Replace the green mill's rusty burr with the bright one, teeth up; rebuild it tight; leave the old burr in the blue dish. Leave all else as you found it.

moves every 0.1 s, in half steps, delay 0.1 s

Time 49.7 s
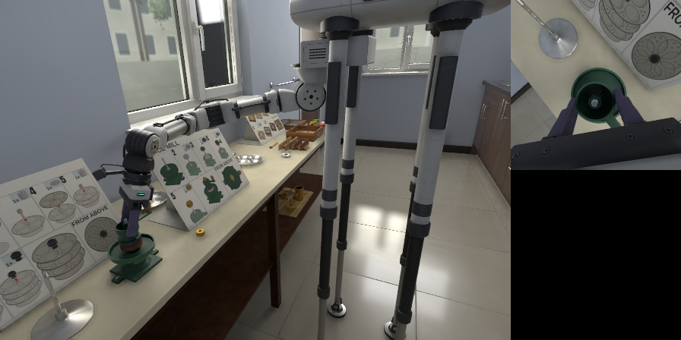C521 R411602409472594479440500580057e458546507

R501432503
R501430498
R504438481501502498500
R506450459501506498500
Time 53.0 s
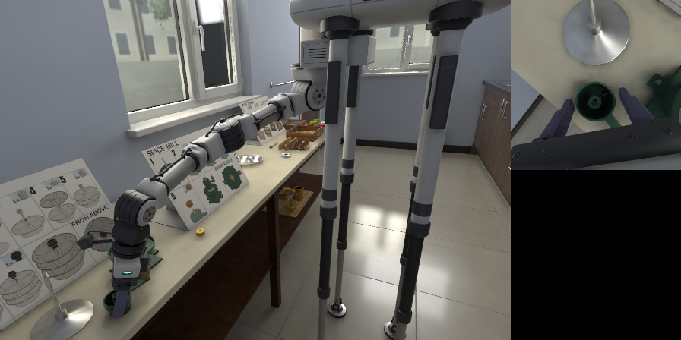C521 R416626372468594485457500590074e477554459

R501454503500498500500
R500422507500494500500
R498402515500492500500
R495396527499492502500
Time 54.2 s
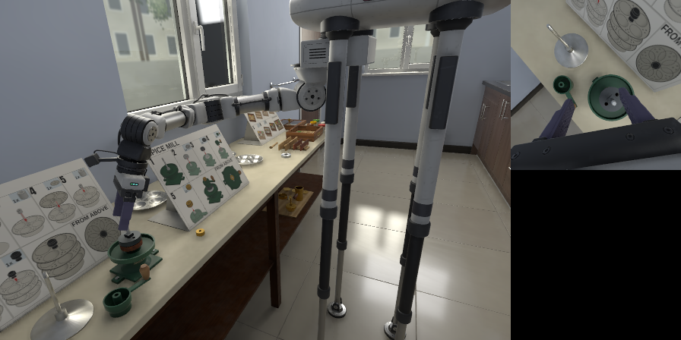C521 R412592403468592479443500582074e458541500

R495578527500492500500
R499576509
R499556502
R500528500
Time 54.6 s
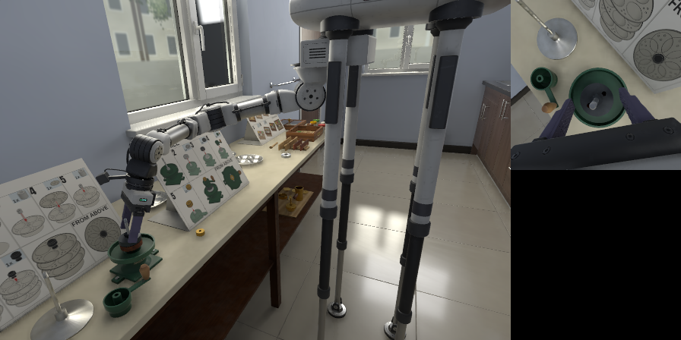C521 R411607408469592477440500580074e458549508

hold
hold
R500500500500500500460
R500500500500500500460
R500500500500500500460
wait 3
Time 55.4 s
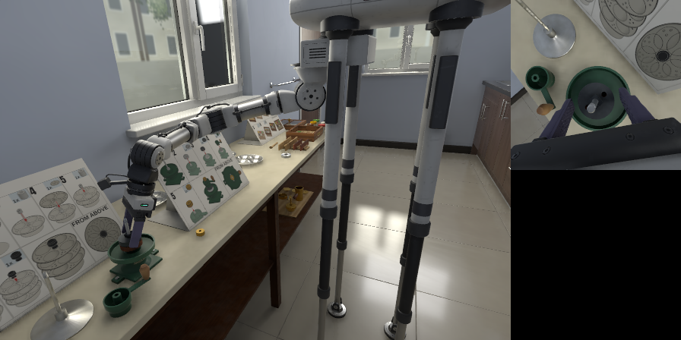C521 R411609408469592477440500580074e458551508

R500500500500500500460
R500500500500500500460
R500498500500500500490
R500474500500500500490
R500440500500500500490e493464503
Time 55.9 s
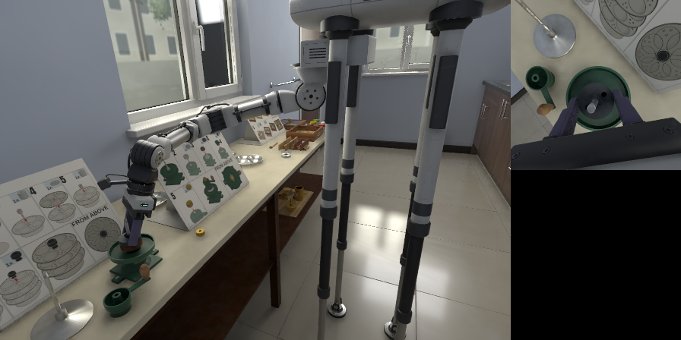C521 R411609408469592477440500580055e458551508

R500414500
R502408501
R512424507
R528448515
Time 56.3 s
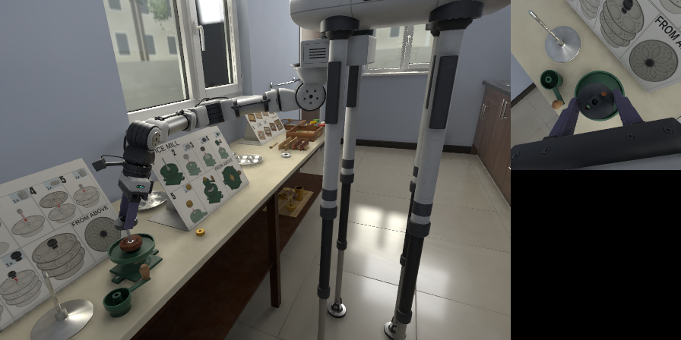C521 R411595409469592477440500580055e457543508

R550486525
R568520534e502514550
R576550541500500500500e505526554
R576562541e507532554
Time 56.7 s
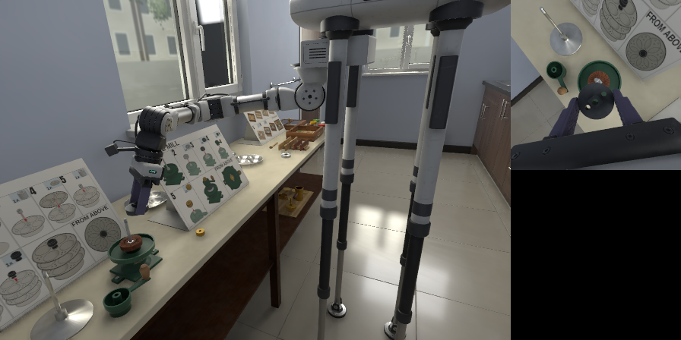C521 R421590413469592477440500580055e457542516

R573572537e510538546
R568576534
R557586530
R547594523
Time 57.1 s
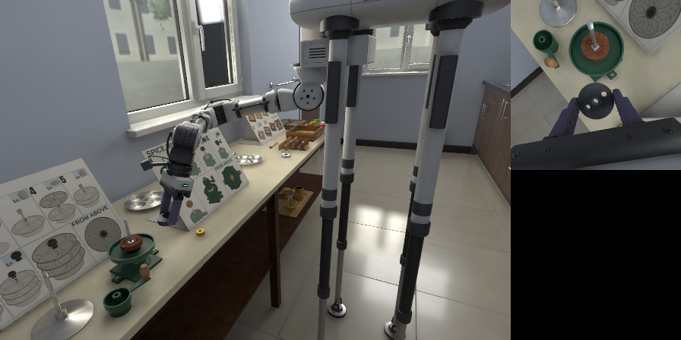C521 R436605421469592477440500580055e459550526

R533592515
R520584510
R509560505
R503536502
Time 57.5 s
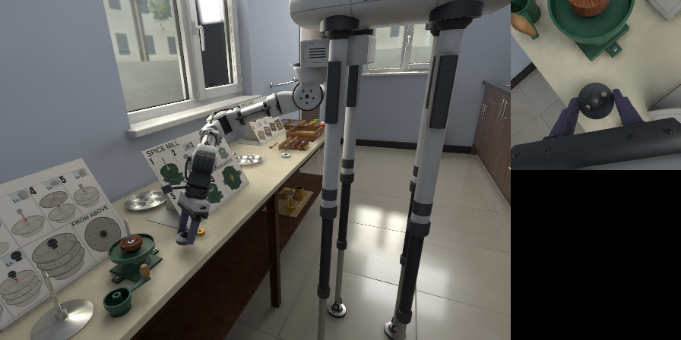C521 R443624425469592477440500580055e462560529

R500520500
R500518500
R500512500
hold
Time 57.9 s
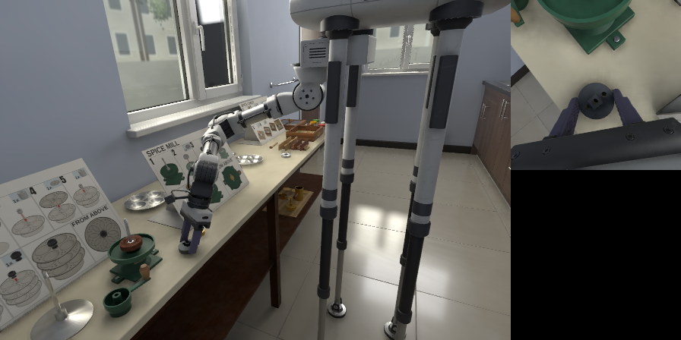C521 R444630425469592477440500580055e463563529

R500504500
hold
R500500500
hold
hold
hold
R500498500
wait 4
R500500500500500500517
hold
hold
hold
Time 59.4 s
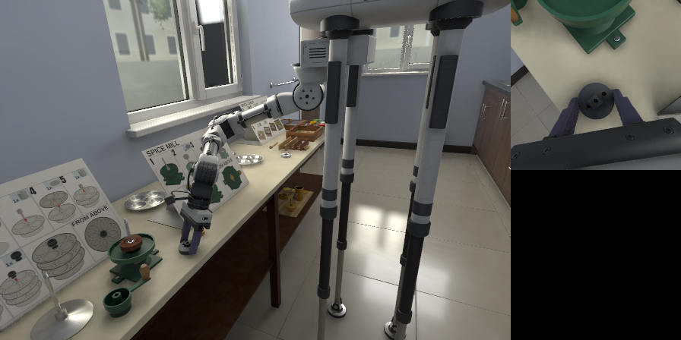C521 R444630425469592477440500580055e463563528

hold
hold
R500492500
R500476500
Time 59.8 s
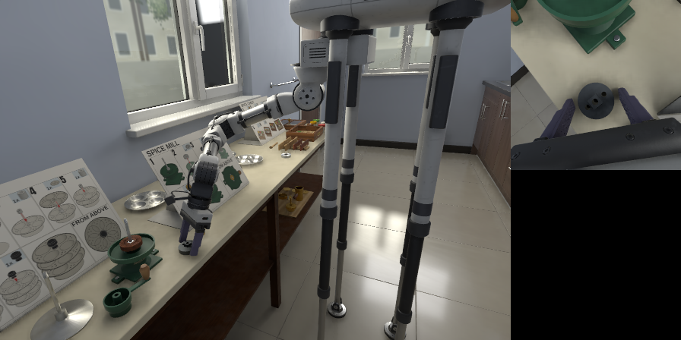C521 R444630425469592477440500580072e463563528

R492454498
R480430490504500498500
R463418480506500494500
R445422471505500491500
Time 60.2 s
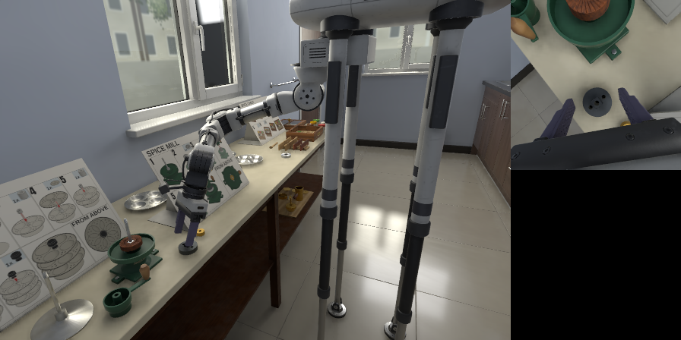C521 R441619424470593478440500580072e462559528

R430434465505500491500
R423444461504500493500
R421454457504500493500
R416464457506500494500
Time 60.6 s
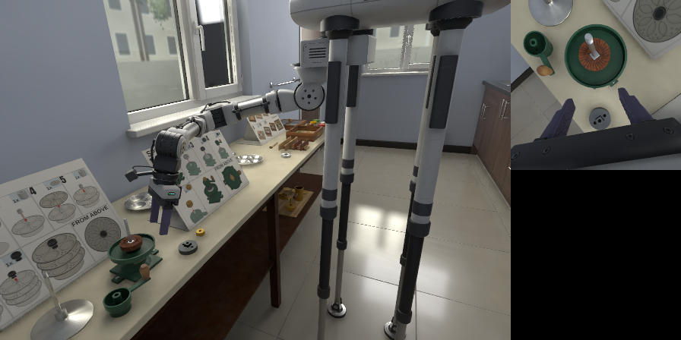C521 R426606416476595482440500580072e458550518

R426484460506500494500
R445516471503500495500
R468544483502500497500
R485556493e506520483
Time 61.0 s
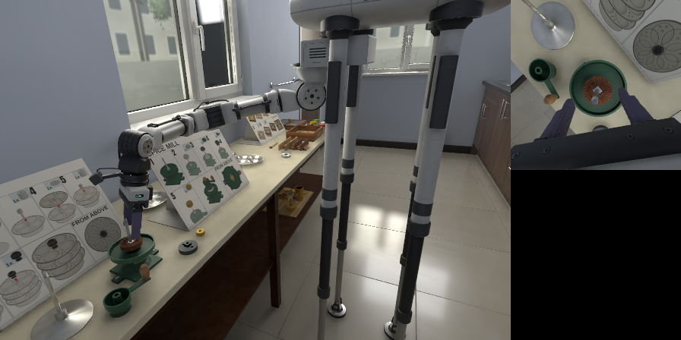C521 R412605409481597485440500580072e458546503

R497548498e503514495
R499526502e502510501
Re501504503
R499502502
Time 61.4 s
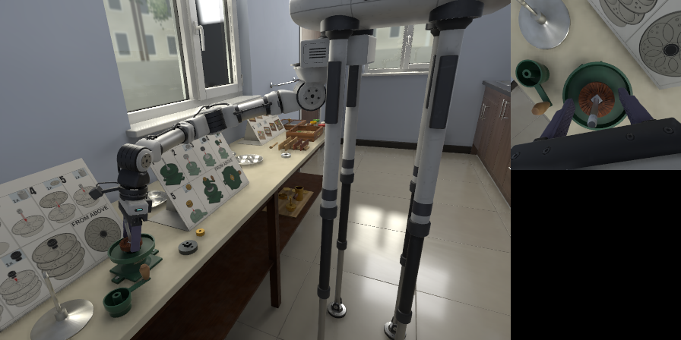C521 R411613409481597485440500580072e459550500

hold
hold
R500500500500500500460
R500500500500500500460
R500500500500500500460
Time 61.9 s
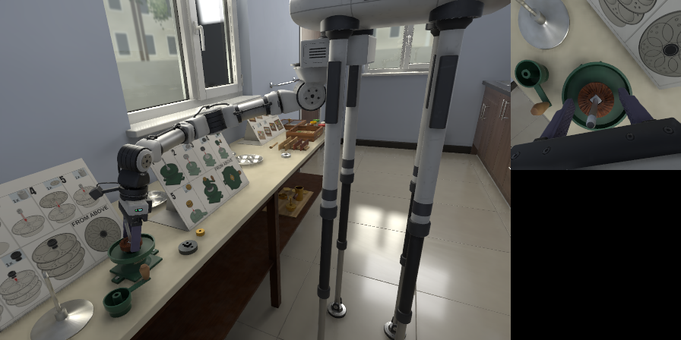C521 R411613409480597485440500580072e459550500

R500500500500500500460
R500500500500500500490
R500500500500500500490
R500496500500500500490
R500476500
R500452500
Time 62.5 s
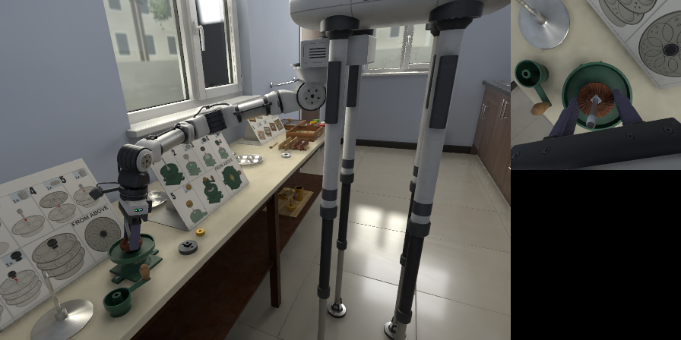C521 R411613409480597485440500580055e459550500

R500434500
R501426498
R503426499
R499424502e496460502
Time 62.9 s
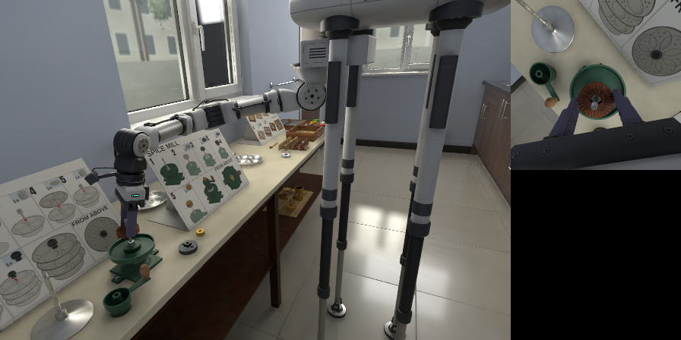C521 R411601409480597485440500580055e458545501

R496416511500504500500e496454507
R490402524500508500500e495446516
R481410547500508500500
R469426570500508500500
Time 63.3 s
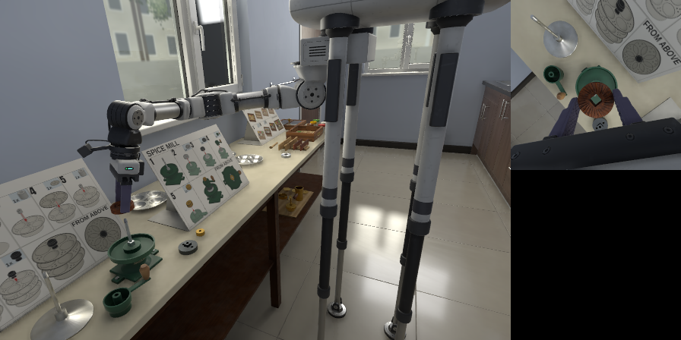C521 R410583411480597486442500582055e457535503

R461450588501508498500
R457468598501510498500
R456486600500510500500e501494568
R455496601500510500500e504496568
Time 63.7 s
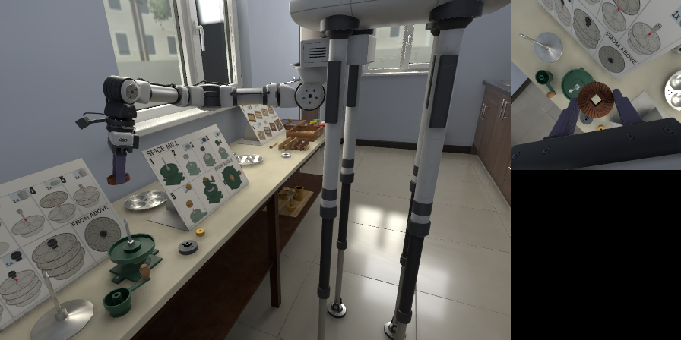C521 R403572428480597487447500585055e457531515

R456504604500508500500e506504567
R456510604500508500500e508510563
R459510604500510500500e511510563
R463512604500510500500e512508561
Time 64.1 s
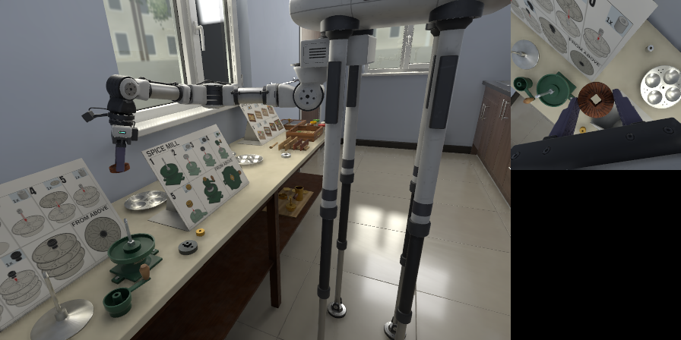C521 R394572450479597488453500588055e458532529

R470514608502508501500e516506566
R476516609502508501500
R482514611500510500500
R490514610500510500500
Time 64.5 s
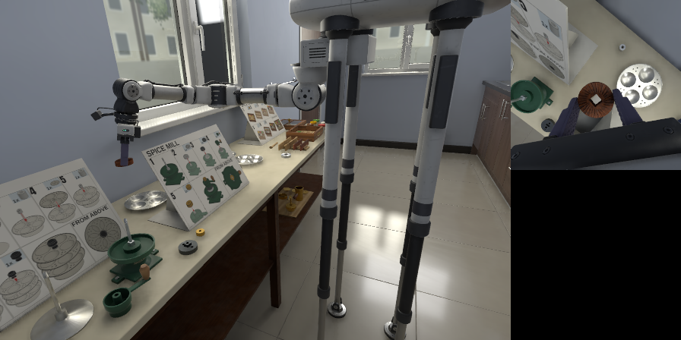C521 R387576472478597490459500591055e462533543

R500514609501510498500e533512569
R507514609501508498500e536508568
R516516610500508500500e545510576
R523516609500510500500e547516573
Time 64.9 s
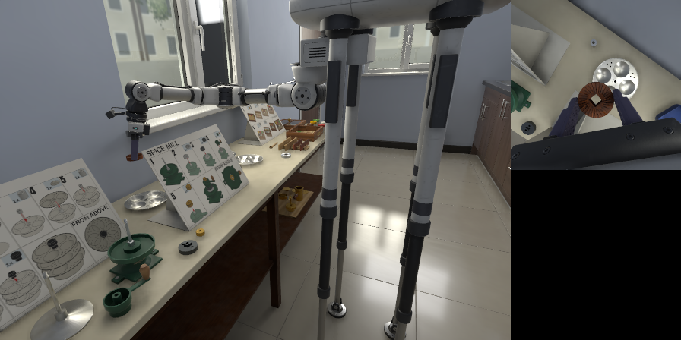C521 R386579495478597492465500594055e468536557

R531514607500510500500e553518571
R535512605500508500500e558512570
R543516603500508500500e564516569
R549516602501510498500e567518564
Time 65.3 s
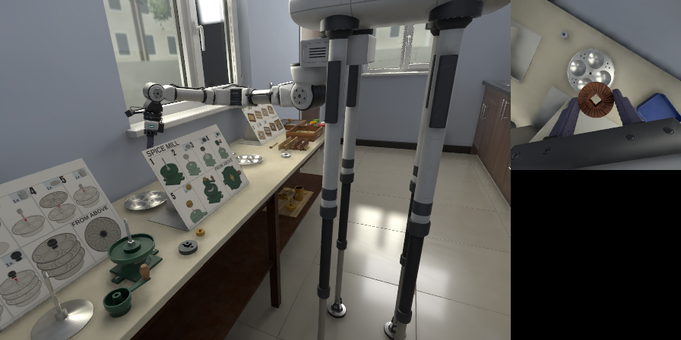C521 R392582518477597493471500596055e480540573

R552516599501510498500e572514562
R554518596500508500500e575516557
R554524593500508500500e578522552
R552528592500510500500e580522546
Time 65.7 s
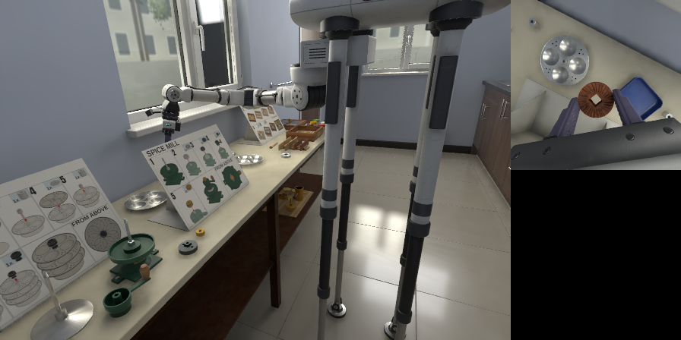C521 R403586538477597495477500597055e495543586

R550540591500510500500e577524539
R549550585500508500500e576530532
R544564578500508500500e568536522
R537576567500510500500e559538514
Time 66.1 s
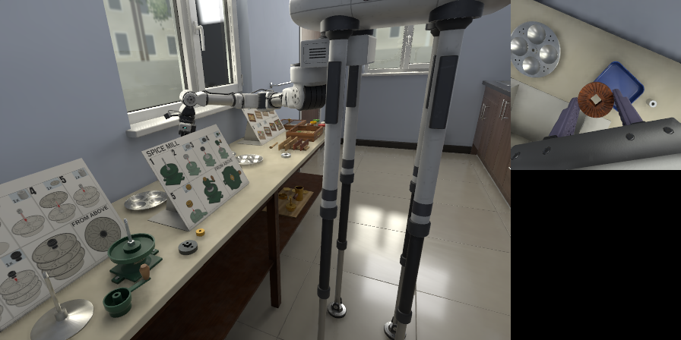C521 R414594557476597496484500599055e511549594

R525588548500510500500
R516590528500508500500
R509560512
R504522505502502501500
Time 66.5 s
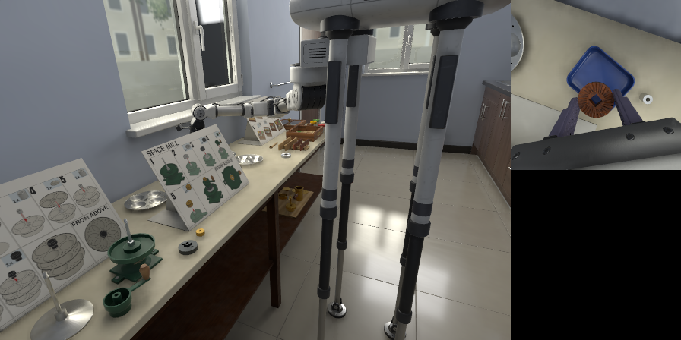C521 R420612568476597497490500600055e521558595

hold
hold
R490522501
R481546505
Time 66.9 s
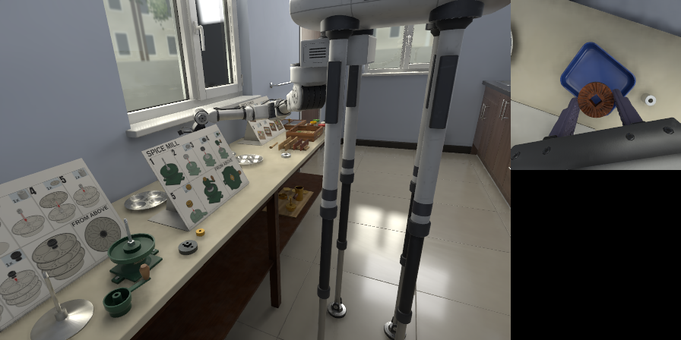C521 R420615568475597498491500600055e522560595

R478558505
R480552506
R488542504
R495530501
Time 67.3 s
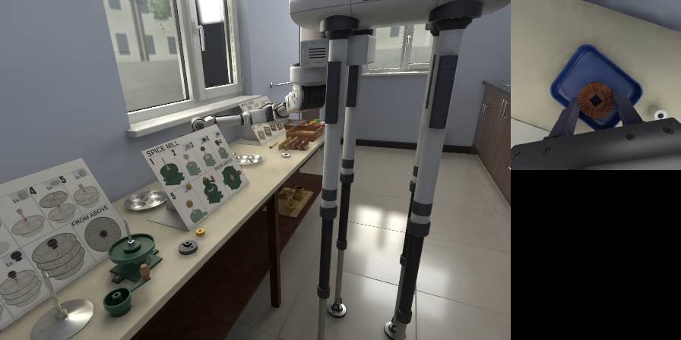C521 R416626570476597498491500600055e519564592

R500514500500500500500
hold
hold
R500500500
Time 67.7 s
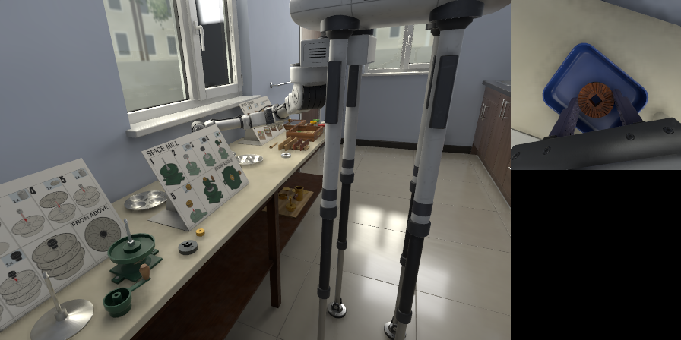C521 R416629570475597498491500600055e518566591

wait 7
R500498500500500500511
R500500500
hold
hold
hold
R500492500
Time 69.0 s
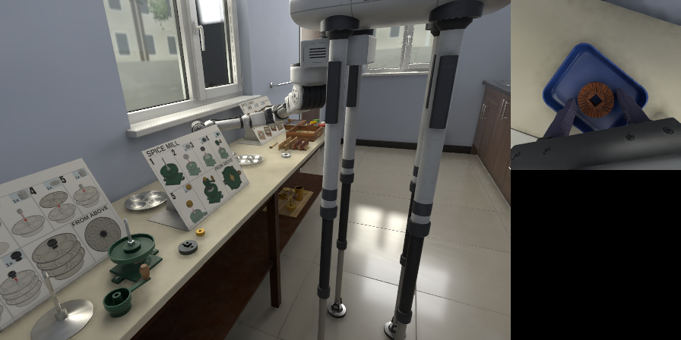C521 R416629570475597498491500600066e518566591

R500478500
R507460497
R514450492
R522442487
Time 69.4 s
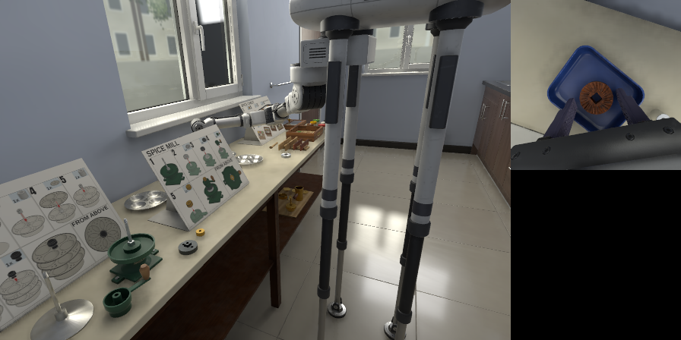C521 R416625570475597498491500600066e519564592

R527440486500500500522
R518432483500504500500
R498424476497510501500
R479420462495516501500e468466499
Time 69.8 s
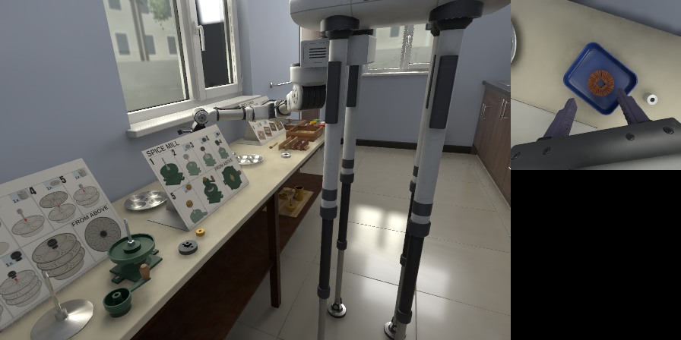C521 R420612567475597498492500600066e521560595

R467420450493518503500e455464494
R459422440493518503500e443464487
R457426436493520503500
R454430433493520503500
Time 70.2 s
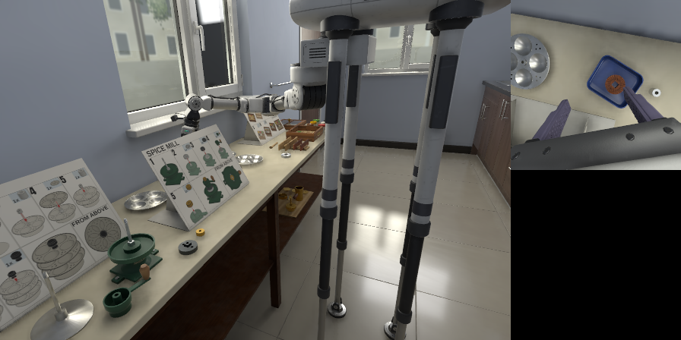C521 R414595557473596498504504600088e513553594

R452434432493520503500
R452436429493518503500
R453436427493518503500
R452436429493518503500e432460457
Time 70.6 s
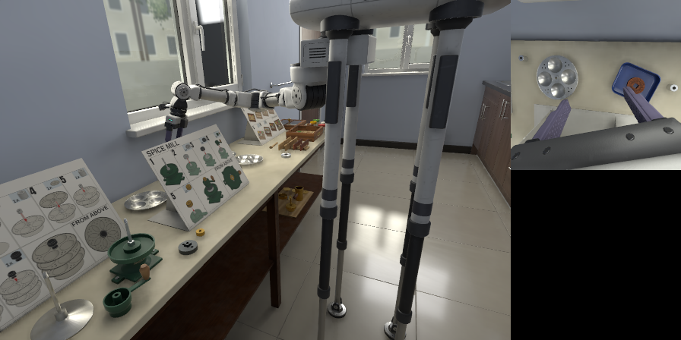C521 R404581543470595497519509598088e499546587

R450438428493518503500e436456455
R451440426495520504500
R451442426493520503500
R449442425493518503500
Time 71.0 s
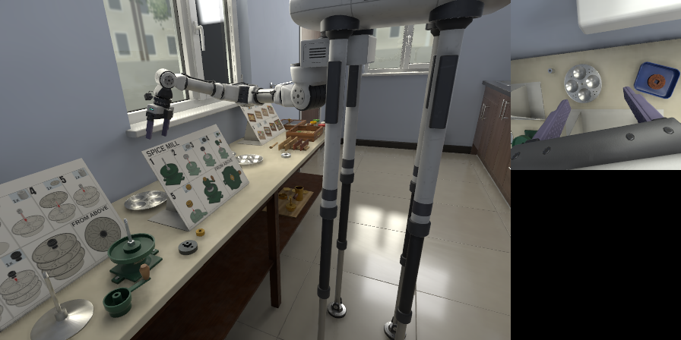C521 R394568528468595497532513594088e485538578

R449442425492518505500
R449442425492518505500
R451444426493518503500e451454426
R453446427493518503500
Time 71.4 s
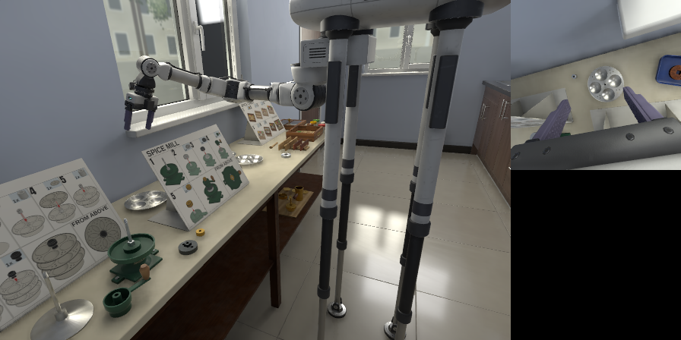C521 R383556512466594497544519588088e473531564

R456452434492516505500
R468466453495512504500
R485484479
hold
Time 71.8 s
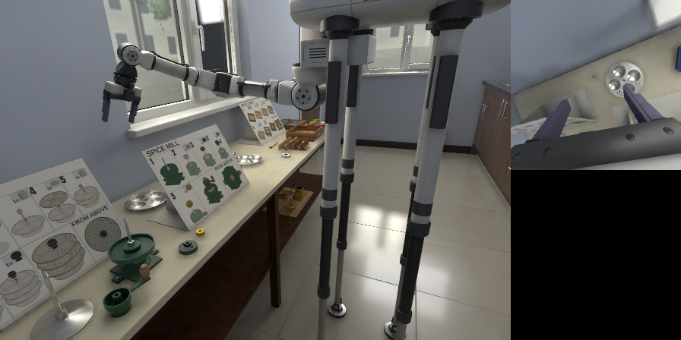C521 R375546499464593497553524581088e465523550

hold
R505500503498502499500
R527498521495516497500
R553494544494532494500
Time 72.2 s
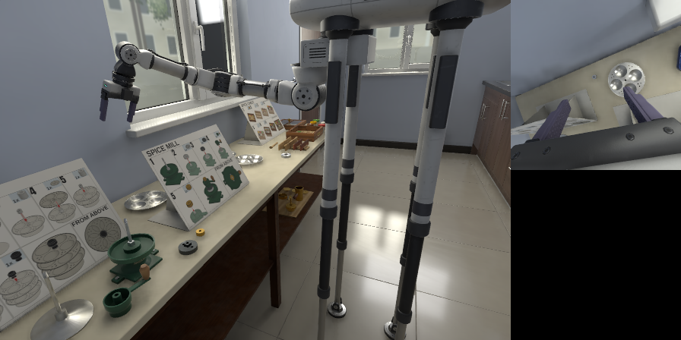C521 R374546498463593497554524581088e465523549

R568492557492542493500e533502562
R571492557491544492500e537502562
R571492557491544492500e538494558
R571492557492544493500e547478561
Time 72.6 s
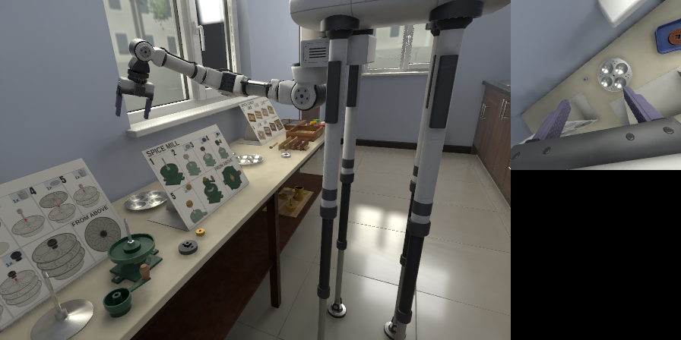C521 R387544508467594501574526562088e471524561

R573490558492544493500e554456561
R573490558492544493500e558458558
R573492558492544493500e561456553
R573494558494544494500e563456547
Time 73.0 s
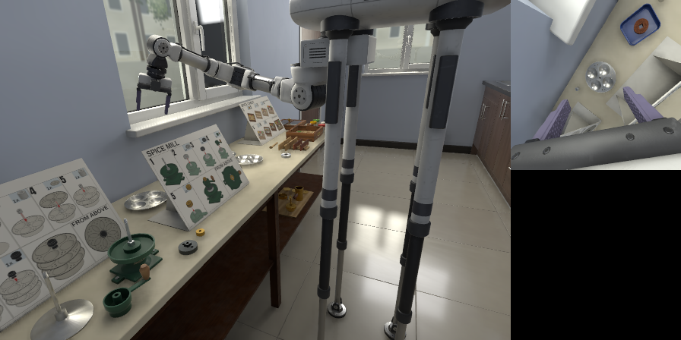C521 R402542520471596505591525534088e482517573

R573492558496546495500e569450544
R573492558496546495500e570456540
R571490557496544495500e566470537
R571492557496544495500e563486535
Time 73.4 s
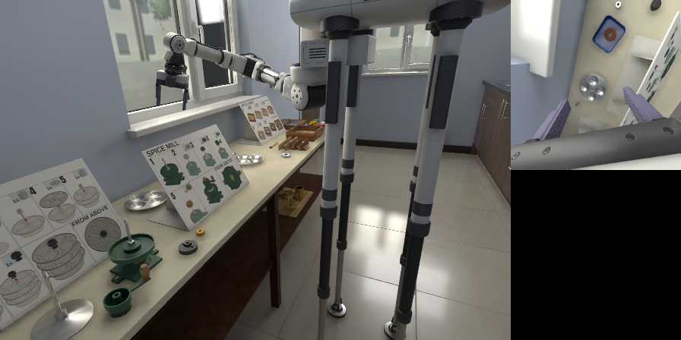C521 R417541532476597510597524502088e497508583

R571492557497544498500e564490534
R571492557497546498500e566490530
R571490557498546499500
R571490557499544497500
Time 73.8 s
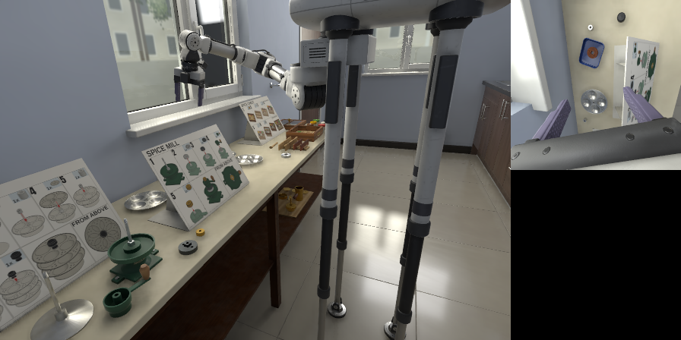C521 R432539544482597514593522470088e510506590

R571492557501544498500
R571492557500544500500e573488518
R571490557500544500500e583476513
R571490557502544501500e592458502
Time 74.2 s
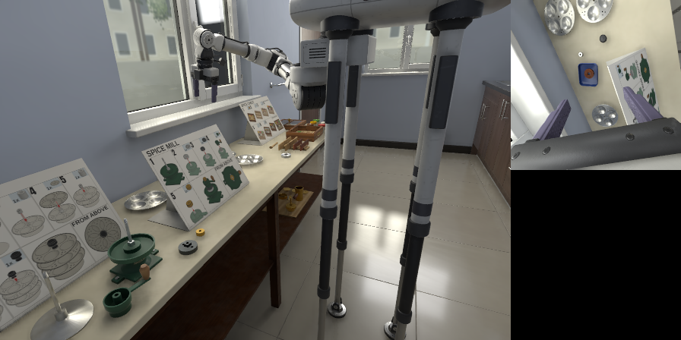C521 R447537556487597519579522442088e525504595

R572490555503546502500e590462498
R571492557503546502500e584478499
R569492556502544504500e580490499
R571492557502544504500e578494495
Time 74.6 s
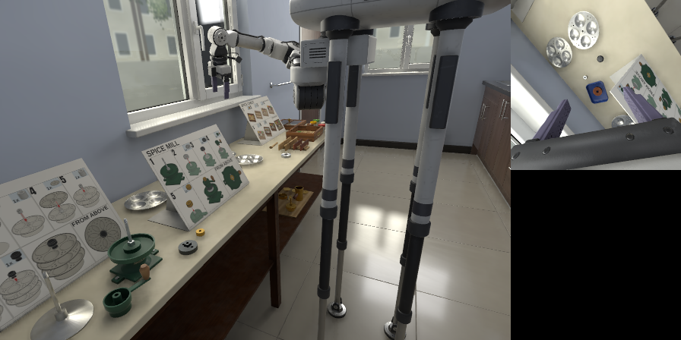C521 R462535568492597524555524420088e544498595

R571490557505544503500e577494493
R571490557505544503500e575494487
R569490556506544506500e575496484
R571490557506544506500e573498483
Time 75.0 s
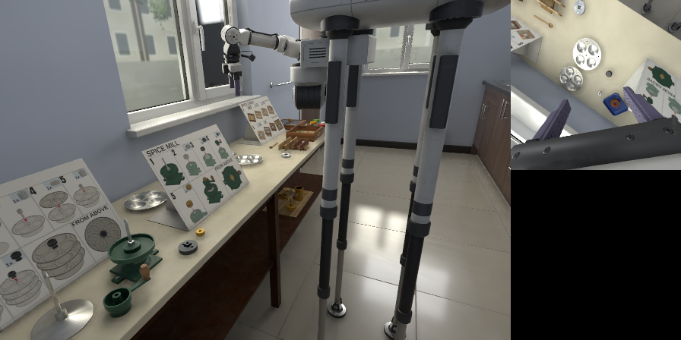C521 R476533579498596528526528408088e561497594

R571490557506544506500e572500481
R571492557508544507500e570500477
R569492556508542507500e567500475
R569490556509542508500
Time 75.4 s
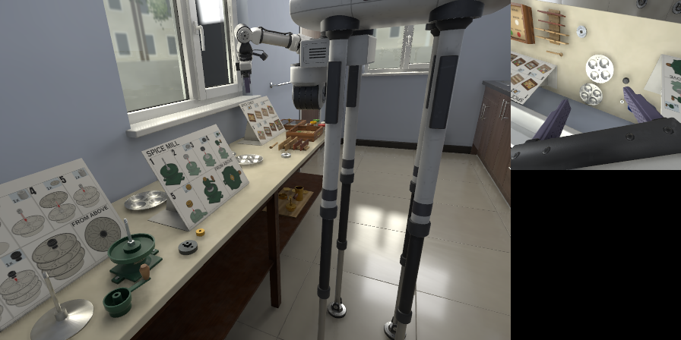C521 R491531591503595532494533406088e576497590

R571490557509544508500
R572490555509544508500
R568490555509542508500e554502469
R562492549509538508500e546500470
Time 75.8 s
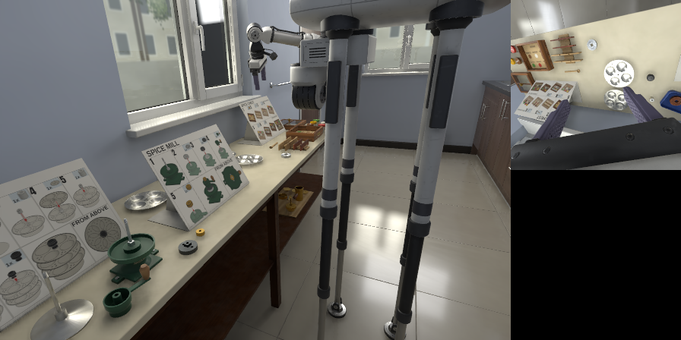C521 R506529603508593537464537414088e589498584

R540496531507524504500
R514498511503508502500
hold
hold
